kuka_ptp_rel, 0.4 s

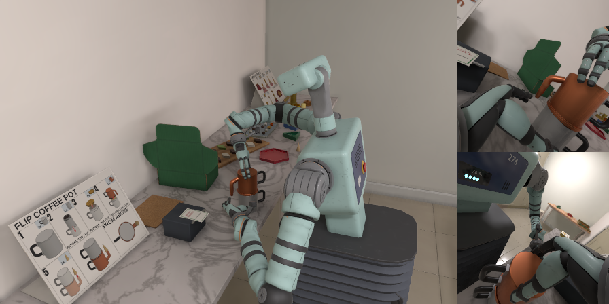R joints 84 57 -60 116 145 -81 -7, 364 -50 165, -26 -2 -96, -28 96 6, 69, tips 12 -3 105, 18 79 107, 3 79 106. L joints 11 41 -38 131 33 -19 91, 369 16 64, -4 -99 -17, -100 4 -1, 81, tips 13 14 102, 18 -91 103, 4 -93 104. Torso joints 173. Base. Camera -120 1182 832, 38 -83 -40, -91 -40 -3

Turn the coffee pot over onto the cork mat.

R: PTP_REL {A1 0.04, A2 -0.53, A3 0.12, A4 -0.21, A5 0.62, A6 -1.11, A7 -1.35}
R: GRIP(53.6)
